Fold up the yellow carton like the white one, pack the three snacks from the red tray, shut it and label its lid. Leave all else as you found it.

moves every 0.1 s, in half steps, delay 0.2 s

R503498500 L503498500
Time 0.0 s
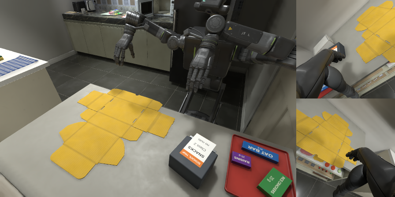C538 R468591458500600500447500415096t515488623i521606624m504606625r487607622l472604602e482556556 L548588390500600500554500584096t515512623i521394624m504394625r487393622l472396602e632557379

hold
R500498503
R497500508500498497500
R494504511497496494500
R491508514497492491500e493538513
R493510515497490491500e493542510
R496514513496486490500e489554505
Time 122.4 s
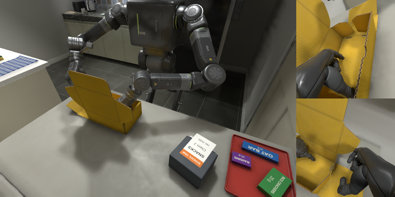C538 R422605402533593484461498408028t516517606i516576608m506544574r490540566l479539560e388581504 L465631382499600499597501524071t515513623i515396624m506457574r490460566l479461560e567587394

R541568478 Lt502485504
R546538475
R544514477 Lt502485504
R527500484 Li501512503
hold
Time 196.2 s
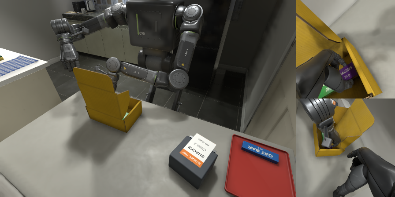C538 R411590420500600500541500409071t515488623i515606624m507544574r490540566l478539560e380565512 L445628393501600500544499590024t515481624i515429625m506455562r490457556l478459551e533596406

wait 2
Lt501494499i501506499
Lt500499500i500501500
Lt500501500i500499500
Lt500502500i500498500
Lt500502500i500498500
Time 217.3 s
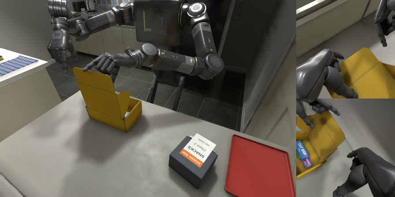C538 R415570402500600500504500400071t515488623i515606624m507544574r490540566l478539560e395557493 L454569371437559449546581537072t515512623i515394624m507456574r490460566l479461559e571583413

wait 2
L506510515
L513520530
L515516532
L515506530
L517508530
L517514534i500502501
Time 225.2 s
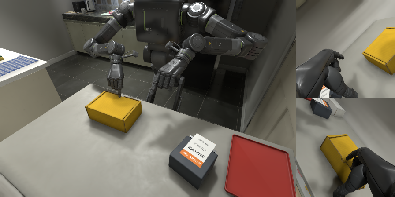C538 R462613413500599483503483402066t515488623i516594627m507544574r490540566l478539560e406587501 L512590377476594477568534565072t515512623i515395624m507456574r490460566l479461559e616563423

R444434500506492501500i499511497
R426434500508490501500i499509497
R417440501506490501500
R417446501506490501500i500503499
R425452502506492499500
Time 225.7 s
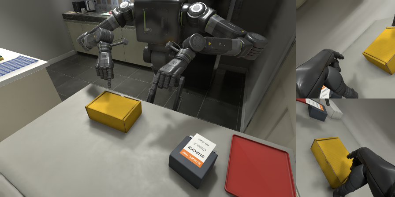C538 R449597412500599487509487401070t515488623i515603625m507544574r490540566l478539560e399576500 L512590377476594477568534565072t515512623i515395624m507456574r490460566l479461559e617563423

R439460502506494499500
R460472502504494500500
R480484502
hold
hold
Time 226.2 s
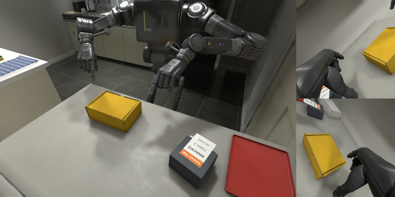C538 R434587412502600492516491402071t515488623i515606624m507544574r490540566l478539560e393567505 L512590377476594477568534565072t515512623i515395624m507456574r490460566l479461559e617563423

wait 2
R502500502
L498496504
R502500502 L496496504
hold
L500498502
hold
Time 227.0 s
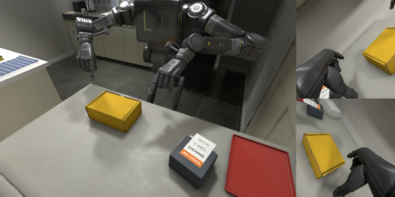C538 R434587412501600492516492402071t515488623i515606624m507544574r490540566l478539560e392566505 L512590377476594477568534565072t515512623i515395624m507456574r490460566l479461559e616564423

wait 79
Li502500500m499500504
Li504499500m499495522
Li507499500m498478541
Li507499500m498446544
Lm498446528
Lm503463508
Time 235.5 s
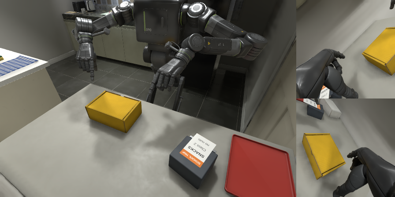C538 R434587412501600492516492402071t515488623i515606624m507544574r490540566l478539560e392566505 L512590377476594477568534565077t515512623i521394624m504445608r490460566l479461559e616564423

Lm503483500
hold
hold
L510498497496498502500t500492502i500506502m500503500
L521498492492496501500t500486502i500512502m500509500
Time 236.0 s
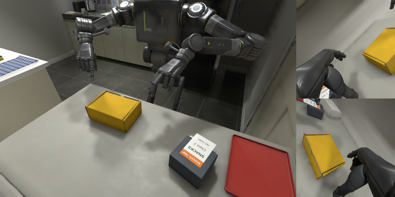C538 R434587412501600492516492402071t515488623i515606624m507544574r490540566l478539560e392566505 L512590377476594477568534565096t515512623i524394624m506394625r490460566l479461559e616564423

L532498487488494501500t500483501i500515501m500512500
L536498484486492501500t500487500i500511500m500512500
L542500480484492500500t500489500i500509499m500512500
L545500477482490502500t500488500i500511500m500512500
L547500475480490502500t500484500i500511500m500512500
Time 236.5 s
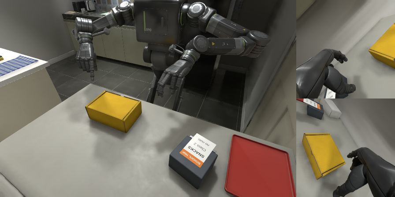C538 R434587412501600492516492402071t515488623i515606624m507544574r490540566l478539560e392566505 L519590373476591467564540565070t515494624i524410626m506408625r490460566l479461559e621562426

L549502477480492500500i500512500m500512500
L551502477482492500500t500490500i500512500m500512500
L549506475482490500500t500499500i500510500m500512500
L549508473482490500500t500498500m500505500
L549510473484492500500t500501500i500501500m500501500
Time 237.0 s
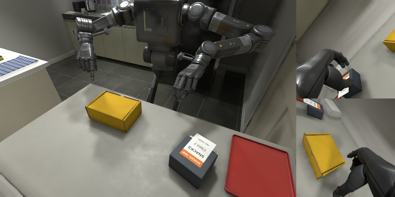C538 R434587412501600492516491402071t515488623i515606624m507544574r490540566l478539560e392566505 L532590365479584450559552562033t515476624i524428626m506427625r490460566l479461559e629558434

L551512473484492500500t501492499i499504499m500502499r500500499l500500499
L549514475484492500500t500499500i500501500m500502500r500500501l501500500
L549516475486492501500t500496499i500503499m500503499r500499500
L549518473486492501500t500501500i500499500m500501500r500500501l500500501
L547522473486492501500i500499500e505496507
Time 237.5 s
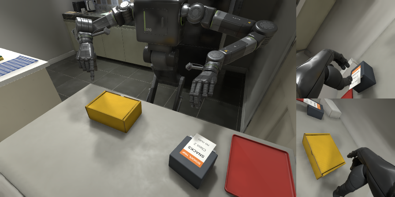C538 R434587412501600492516492402071t515488623i515606624m507544574r490540566l478539560e392566505 L545594357483575436554561558025t515473624i523434625m506432625r490460566l479461559e634555439

L543526474486494501500
L535530472488494501500
L525538472490496499500
L513544475494496499500
L500546478496498500500
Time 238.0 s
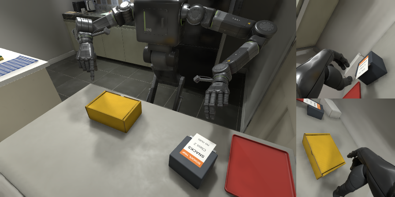C538 R434587412501600492516491402071t515488623i515606624m507544574r490540566l478539560e392566505 L557601349486567427550568554025t515473624i523433625m506433625r490460566l478461560e635556441

L492538483
L489532489
L491526491
L493518493
L494508497
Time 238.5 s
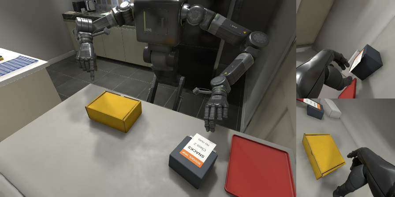C538 R434587412501600492516492402071t515488623i515606624m507544574r490540566l478539560e392566505 L557612344487566426550569552025t515473624i523433625m506433625r490460566l478461560e631568441

hold
hold
hold
L483500486
L469502471
L463502466
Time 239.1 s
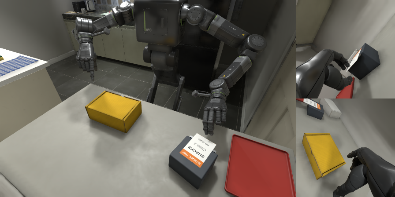C538 R434587412501600492516492402071t515488623i515606624m507544574r490540566l478539560e392566505 L556614343487565425550569552025t515473624i523433625m506433625r490460566l478461560e629571440

L469500471
L480498484
hold
hold
L502498504
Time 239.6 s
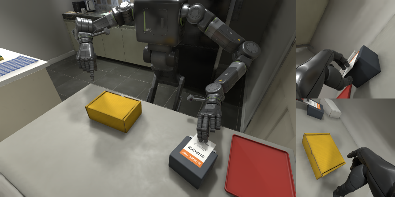C538 R434587412501600492516492402071t515488623i515606624m507544574r490540566l478539560e392566505 L548615335487566426550569552025t515473624i523433625m506433625r490460566l478461560e622578436

Lt500499500i500502500m500502500
Lt500497500i500504500m500504500
Lm500504500
Lt500497500i500504500m500504500
Lt500497500i500504500m500504500
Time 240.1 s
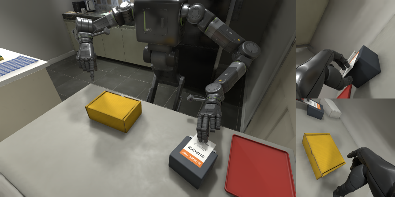C538 R434587412501600492516492402071t515488623i515606624m507544574r490540566l478539560e392566505 L549615336487565425550569552022t515472624i524435625m506435625r490460566l478461560e622578436

Li500499500m500504500
Lt500497500i500499500m500504500
Lt500497500m500505500
Lt500497500m500505500
Lt499497500m500499500
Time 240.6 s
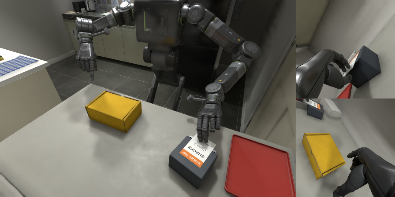C538 R434587412501600492516492402071t515488623i515606624m507544574r490540566l478539560e392566505 L549615336487565425550569552014t515468624i524436625m506441625r490460566l478461560e622578436

Lt499497501m500499500
hold
Lt500496500
Lt500498499i500501500m500501500
Lt501494498i500503499m500503499r500500499l501500499
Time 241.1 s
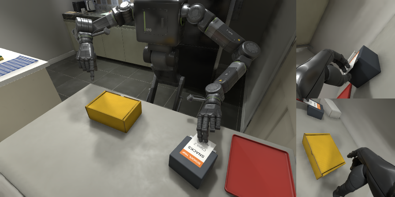C538 R434587412501600492516492402071t515488623i515606624m507544574r490540566l478539560e392566505 L549615336487565425550569552010t515464625i524436625m506442625r490460566l478461560e622578436

Lt501490497i499505499m500505498r500500497l501500497
L500496502t501491497
L500486502t501494498i500502499m499504498r500500497
L500476502t501495498i500502499m499505498r500500497l500500498
R496500498502496500500 L500464504t501495498i500503499r500500497l500500498
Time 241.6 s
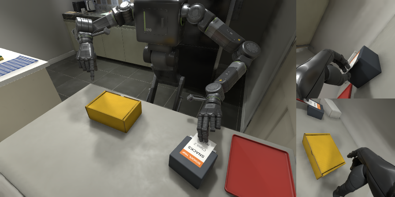C538 R434587412501600492516491402071t515488623i515606624m507544574r490540566l478539560e392566505 L549614336487565425550569552005t515460624i523438625m507442626r490460564l479461557e622577436

R494500495504492502500 L500454504t500495499m500503499r500500497l501499498
R493500493504490502500 L496436502t500496499r500500497l501499498
R493502491504490500500 L490420501498498500500t500499500i500501500m500501500l500499498e510452485
R493502491504490500500 L469414511496498502500r500499498l500500498
R493502491504488502500 L447420525496496504500m500502499l500499498
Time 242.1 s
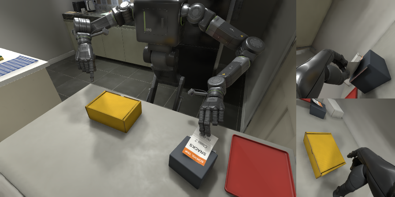C538 R433588411500600494520494402071t515488623i515606624m507544574r490540566l478539560e393566504 L549605336487566425550569552000t515456622i523441624m506445624r490460560l479460554e625571434

R493502493504488502500 L423448544495494506500t499498499r499499498
R493502493504490502500 L411476557491492505500r499499499l500499499
R493502491504490502500 L407496563491492505500e446558478
R493500491504490500500 L407502565491490505500r500498499e436564479
R493500491504490500500 L405502564489490507500e423570484
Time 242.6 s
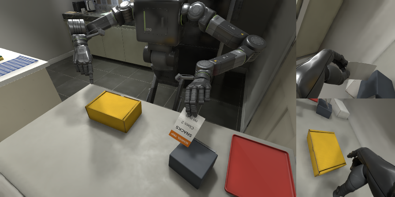C538 R431589408499600498530498405071t515488623i515606624m507544574r490540566l478539560e394565500 L534589343489562422545573551000t515456622i523441624m506445624r490459557l479459552e620570430

R493500491504490502500 L404502566489492507500e415572489
R495502493504490502500 L407502565491492505500i500502500m500501500e408570494
R495502493504490502500 L409502565491492505500e401566500
R495500491504488502500 L407502565491490505500e395560505
R495502491504488502500 L407504565491490505500m500502499e392554511
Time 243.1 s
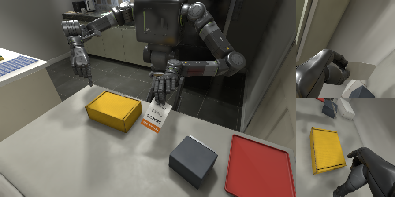C538 R429590406498600502539503408071t515488623i515606624m507544574r490540566l478539560e395564496 L509590360492555417537579549000t515456622i523441624m506445625r490457556l478459552e600588426

R495502491504490502500 L407504565491492507500e390546516
R495502491504490500500 L409504563491492507500e391538521
R495502491504490500500 L407502563491492505500e389530526
R495502491504490502500 L409502563491492505500e390522531
R495500491504490502500 L413504561491492505500e394514533
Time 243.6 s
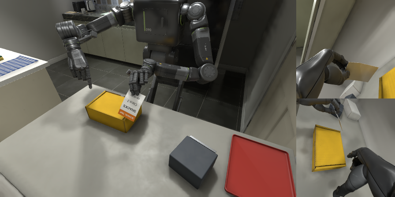C538 R427591403496600506548507413071t515488623i515606624m507544574r490540566l478539560e397563492 L484591376497548412528585545000t515456622i523442625m506445625r490457556l478459552e571602429

R497500492504490502500 L417504560491492505500e402506534
R497500492504490502500 L433502547493494505500i499502499
R499500492504490502500 L452500535496496504500t499496499
L478500516498498502500t499495499i499503499
L495498506t499498500i500501500m500501500
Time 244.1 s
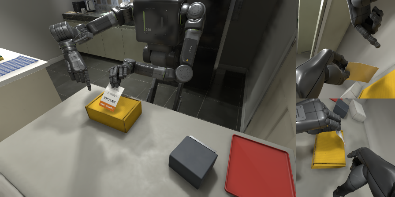C538 R425592401494599509556511418071t515488623i515606624m507544574r490540566l478539560e400561488 L461592391501541409521589540000t515456622i523442625m506445625r490457556l478459552e545605438

Lm500502500
Lt499498499i500502499m500503499
Lt499497499
Lm500503499
R502498500 L504498498
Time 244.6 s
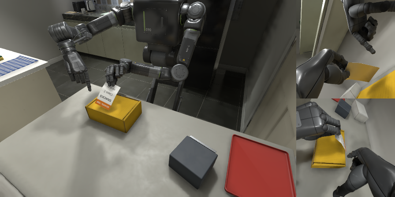C538 R425592400493599510558512420071t515488623i515606624m507544574r490540566l478539560e400561486 L458592393502540408519590539000t515456623i523442624m506445625r490457556l478459552e541605440

L506498499
hold
hold
R502496500
hold
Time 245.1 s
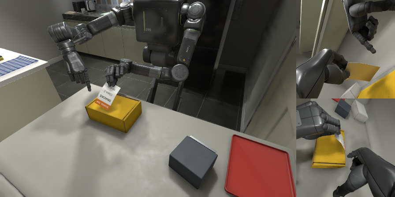C538 R425592400493599510558512420071t515488623i515606624m507544574r490540566l478539560e400561486 L458592393502540408520590539000t514456623i523443624m507445626r490457556l478459552e541605440

R508500499 L504508500
R519504494 L504524500
R530508487 L504532500
R536510484 L504528500
R540514482 L506524505
R545516479 L507524511502500500500
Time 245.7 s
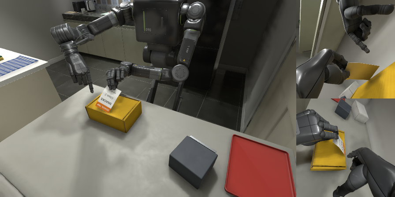C538 R429593398493599510558512420071t515488623i515606624m507544574r490540566l478539560e402561485 L459597393502540408520590539000t514456623i523443624m507445626r490457556l478459552e542606441

R545514479 L508524515504500498500
R540512480 L509524513506500497500
R532510485 L509520511511500495500
R525508489 L505516509513500493500
R525514495 L503512506511500495500e500500500
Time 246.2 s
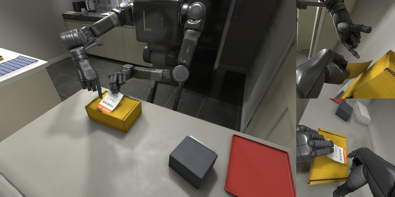C538 R439598392493599510558512420071t515488623i515606624m507544574r490540566l478539560e407563479 L460604396503543410521588543000t514456623i523443624m507445626r490457556l478459552e544608443

R528528503e504510498 L504508502509500495500
R525538509 L504504500506500497500
R515540510
R507534509
R505528507
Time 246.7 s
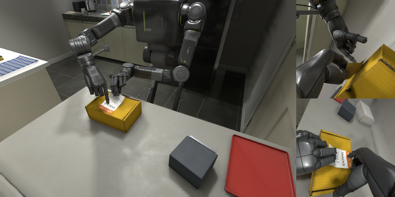C538 R445605392493599510558512420071t515488623i515606624m507544574r490540566l478539560e410566477 L461607397505550414525583550000t514456623i523443624m507445626r490457556l478459552e544609444

R504522504
R502514502
R502510502
Lt499499500i500498501m500502499r500500501
Lt499498499i500499501l500500501
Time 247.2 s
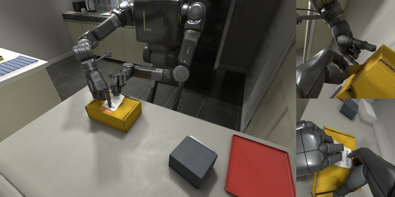C538 R446611393493599509558511419072t515488623i515606624m507544574r490540566l478539560e410570479 L461607397505550414525583550000t514457623i523444624m507445626r490457556l478459552e544609444

Lr500501502
Ll500501502
Ri501499500 Lt500499500m500501500l501500500
Lt500500501m500500501r500499499l500500499
Lt500501500i500499500m500499500
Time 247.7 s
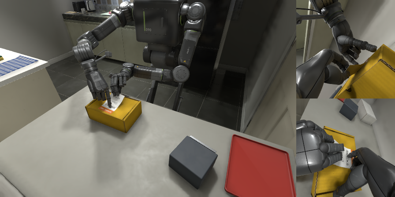C538 R446611393494599508558510419071t515488623i515606624m507544574r490540566l478539560e410570479 L461607397505550414525583550000t514457623i523442625m507445626r490458558l478459553e544609444

Lt500502500i500498500m500498500
Ri501501500 Lt500503500i500497500m500497499
Lt500504500i500496500m500497500
Ri501502500 Lt500513500i500490500m500491499r500500502l501501502
Lt500516500r500500503l501501504
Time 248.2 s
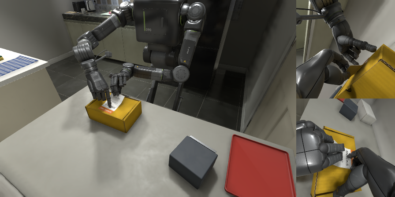C538 R446611392494599508558510419071t515488623i515605624m507544574r490540566l478539560e410570479 L461607397505550414525583550004t515460624i523440625m507442626r490457557l478459552e544609444

Lt500515500i501495501r500502506l500501503
L502498502t499510500i501500501r500501504l501502503
L503496508i501502500l501502503
R502506504 L508496517502504500500i500502500r500500502
Ri499502499 L515494528502510500500
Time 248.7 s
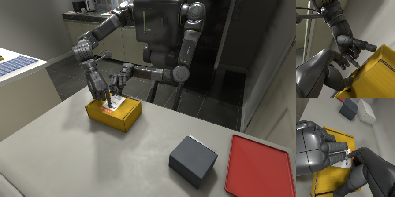C538 R446611392494599508558510419071t515488623i516605624m507544574r490540566l478539560e410570479 L461607396505550414525583550027t516475624i524432626m507434625r490459563l479461556e544609444

L522494535500518500500t498502500l500499501
L526492539500526500500t498500500r500501501
Ri497502499 L526494537500532500500t500495500l500499501
Ri497503499 L521494530500526500500r500501501
L510496515500512500500t501496500l500500501
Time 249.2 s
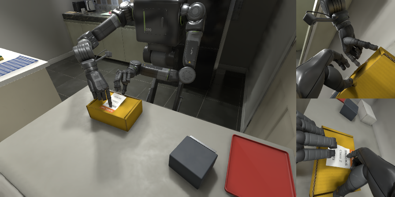C538 R446611393494599508559510420071t515488623i517605624m507544574r490540566l478539560e410570480 L465606404491551414532583546029t514478624i524434625m507434625r490459565l479461558e553611443

hold
hold
Ri498502499 L500500498
hold
hold
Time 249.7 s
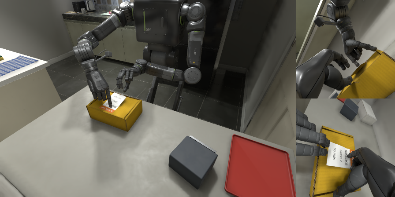C538 R446611393494599508559510420071t515488623i516606624m507544574r490540566l478539560e410570480 L466606407484551415536583543024t515473624i524434625m507434625r490460566l479461559e560611442

L500500498
R498506500i498501499
L500498498
hold
hold
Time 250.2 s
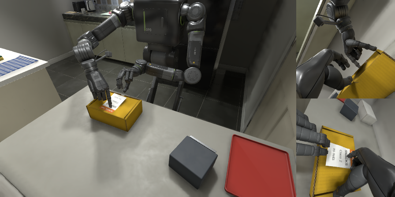C538 R446611393494599508559510420071t515488623i515606624m507544574r490540566l478539560e410570480 L466606407484551415536583543024t515473624i524434625m507434625r490460566l479461559e560611442

hold
hold
Ri498503498
Lt500501500i500499500m499498500
R498498502 L507492507502506498500t500507500i500493500m499493500e515494490
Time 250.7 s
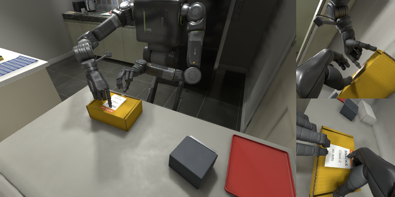C538 R447611393494599508559510420071t515488623i515605624m507544574r490540566l478539560e410570479 L466606407484551415536583543024t515473624i524434625m507434625r490460566l479461559e560611442

R498484502i498504498 L520480518504516496500t500512500i500487500m500487500e536490482
R508482521i499504498 L538470506504520496500t500516500i500484500m500484500e561482472
R527486553502498502500i501503499 L556464480504518496500t500518500i500483500m500483500e578472462
R528500557i502502500 L569458459502514496500t500518500i500483500m500483500e589460457
R515512532 L572456449502512496500t500518500i500482500m500482500e595450458
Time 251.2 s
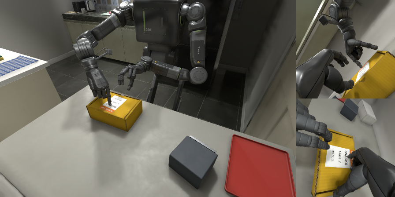C538 R447609396493599509558512420071t515488623i513604624m507544574r490540566l478539560e409569480 L471602408476553419543581541053t515487624i524419626m506419625r490460566l479461559e567609438

R503514506i501501500 L572458445502512496500t500517498i500487499m500483500e597440462
R502514498 L572460443502514496500t500511499i500491499e600430466
R502508500 L570460449502512498500i500495499e597426476
L563462452502512498500
R500500502 L553468459502510498500
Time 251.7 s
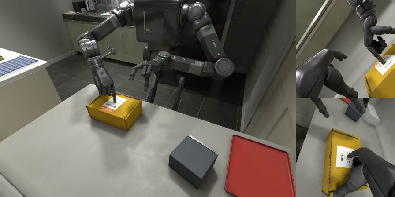C538 R450611401493599509559512420071t515488623i515605624m507544574r490540566l478539560e406571484 L490591394469556424550578537096t515512623i524396625m506395625r490460566l479461559e593595428

R500488502 L542476468502506498500
R510484519 L524484482502504498500
R523486549 L509492493
R521498550
R509510529 L500496504
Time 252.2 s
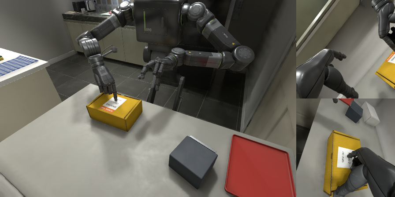C538 R452609404492599510559512420071t515488623i515605624m507544574r490540566l478539560e406571485 L501585386464559427554576535096t515512623i524396625m506394625r490460566l479461559e610580426

R501516508
R500514500
R500508500
hold
R498500502
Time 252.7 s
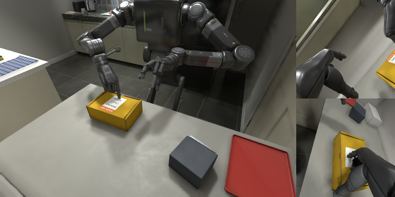C538 R454611409493599509559512420071t515488623i515604624m507544574r490540566l478539560e404573489 L501585386465558427554576535096t515512623i524396625m506394625r490460566l479461559e611579426

R500488500
R488478477i500501500
R470472439
R457480413
R456496407
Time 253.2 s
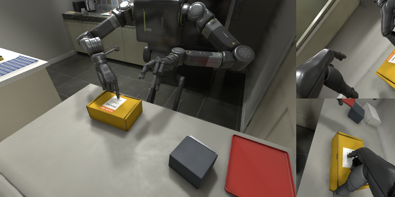C538 R452609406492599510559512420071t515488623i515606624m507544574r490540566l478539560e404572488 L501585386465559427554576535096t515512623i524396625m506394625r490460566l479461559e611579426

R467510430
R483516470
R496516498
R500512504
R500508504
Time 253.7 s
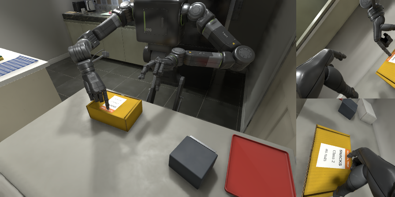C538 R444610389493599511559513420071t515488623i515606624m507544574r490540566l478539560e412568476 L501585385465559427554576535096t515512623i524396625m506394625r490460566l479461559e610579426

Ri500499500
R498500502
R498488502
R500470504
R501452506e490472495
